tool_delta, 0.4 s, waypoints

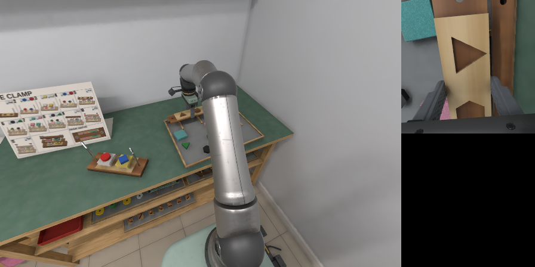R -58 538 693, 0 100 0, -43 0 90, 58. Base. Camera 1393, 0 72 70, 100 0 0

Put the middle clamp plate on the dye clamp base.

R630462426500500521490 B500500500
